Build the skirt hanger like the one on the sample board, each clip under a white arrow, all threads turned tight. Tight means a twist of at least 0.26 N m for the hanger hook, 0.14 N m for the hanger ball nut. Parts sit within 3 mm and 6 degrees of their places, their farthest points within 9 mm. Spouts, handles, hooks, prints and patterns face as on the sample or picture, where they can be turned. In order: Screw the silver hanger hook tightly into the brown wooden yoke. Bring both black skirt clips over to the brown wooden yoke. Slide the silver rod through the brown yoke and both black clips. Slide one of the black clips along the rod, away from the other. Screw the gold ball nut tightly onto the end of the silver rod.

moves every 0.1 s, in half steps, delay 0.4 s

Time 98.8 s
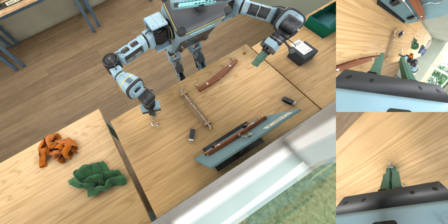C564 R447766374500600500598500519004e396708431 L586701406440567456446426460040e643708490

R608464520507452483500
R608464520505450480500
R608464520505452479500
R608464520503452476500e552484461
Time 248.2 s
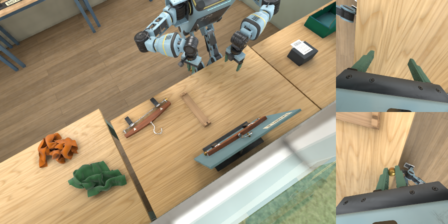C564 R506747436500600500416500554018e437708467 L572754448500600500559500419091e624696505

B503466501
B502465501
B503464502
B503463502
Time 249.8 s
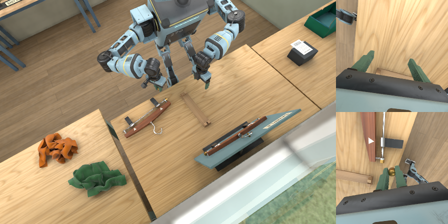C564 R453747405500600500415500552018e384708434 L519755417500600500561500421091e570696475

B503459502
B503460502
B503461502
B503461501
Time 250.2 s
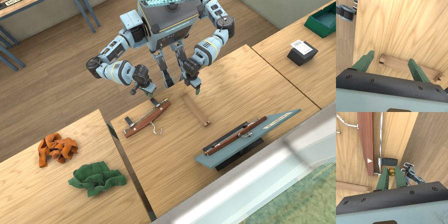C564 R438747395500600500415500552018e369708424 L505755408500600500561500421091e555696466

B503461501
B503462502
B503464502
B503465502
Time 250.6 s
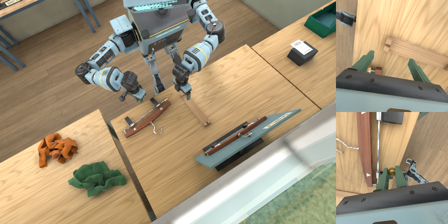C564 R425747387500600500414500552018e355708415 L491755400500600500562500421091e541696458

B503465501
B503466501
B502468501
B502469502
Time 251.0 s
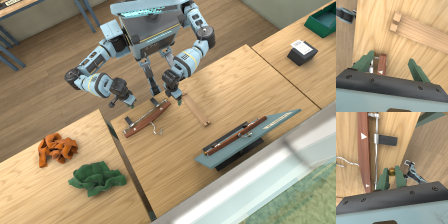C564 R412747378500600500414500551018e342708406 L478755392500600500562500422091e527696450

B502470502
B503472501
B502474501
B502475501
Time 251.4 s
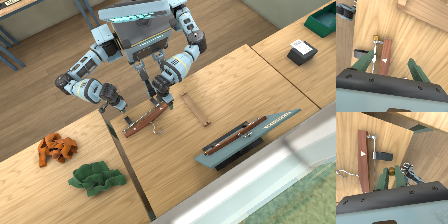C564 R400747371500600500414500551018e330708399 L466755385500600500562500422091e515696444

B502477501
B502479501
L500500500 B501480501
B501482501
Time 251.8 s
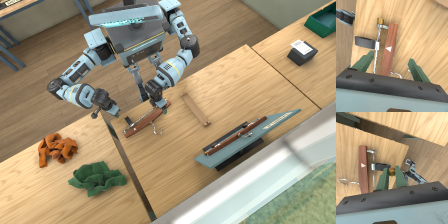C564 R391747365500600500414500550018e321708392 L457755379500600500563500422091e506696438

B501484500
B501486500
B501488501
B501490501
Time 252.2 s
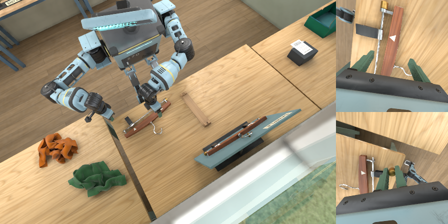C564 R384747360500600500414500550018e314708388 L449755374500600500563500422091e499696434

B501492500
B501494500
B500496500
hold
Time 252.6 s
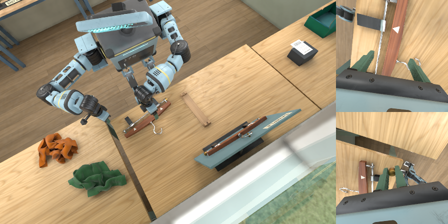C564 R379747357500600500413500550018e309708385 L445754372500600500563500422091e494696431

hold
hold
hold
hold
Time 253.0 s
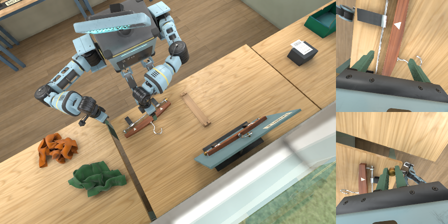C564 R378747356500600500413500550018e308708384 L443755370500600500563500422091e493696430

hold
hold
L500506502500500500494
L497516504
L495528505
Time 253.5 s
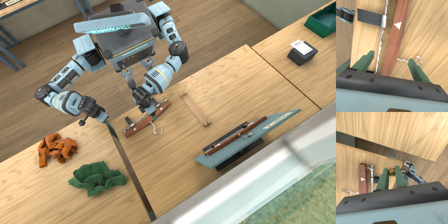C564 R378747356500600500413500550018e308708384 L444754371500600500563500422091e493696430

L493538505500502500500
L493544505
L495548507
L497540504
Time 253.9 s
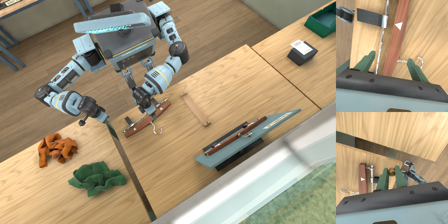C564 R378747356500600500413500550018e308708384 L443758371500600500563500422085e493698430

L498530502
L498516500
L500508500
L500504500
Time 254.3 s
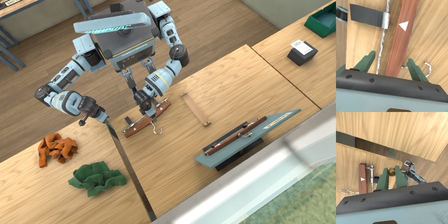C564 R378747356500600500413500550018e308708384 L442767372500600500562500422085e493703429

hold
L500500500
L500500500500500500460
L500500500500500500460
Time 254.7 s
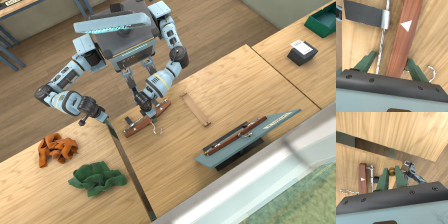C564 R378747356500600500413500550018e308708384 L442769372500600500562500422085e493705429

L500500500500500500460
L500500500500500500460
L500500500500500500460
L500500500500500500460
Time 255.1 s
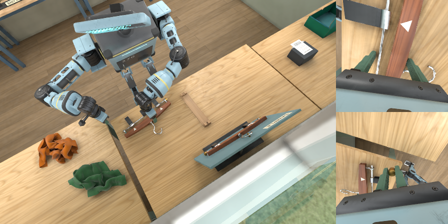C564 R378747356500600500413500550018e308708384 L442770372500600500562500422069e493705429

hold
hold
hold
hold
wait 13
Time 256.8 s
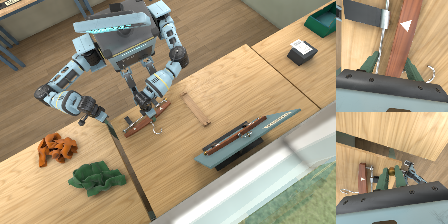C564 R378747356500600500413500550018e308708384 L442770372500600500562500422068e493705429

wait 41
R500496500 L500496500
R500484500e504506499 L500484500e506516503
R500466500498500500500e507506497 L500464500e505528507
R500452500e510496497 L502448498498500500500e501522508
R500448500e510486499 L502444498e495508509
